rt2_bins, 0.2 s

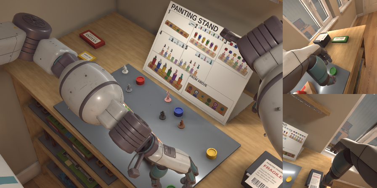R 705 -207 400, 12 1 -99, 99 -10 12, 119, tips 21 -14 152, 30 130 154, 6 130 155. L 502 -83 58, 0 0 -100, -82 58 0, 56, tips 22 -20 153, 34 -96 154, 9 -96 154. Camera 55 -473 997, 46 55 -70, 76 -64 0

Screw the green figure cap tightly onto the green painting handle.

0 128 128 128 128 128 128 0 128 128 128 128 128 128 128 128 128 128 128 119 128 128 128 161 127 122 128 128 133 128 128 134 128
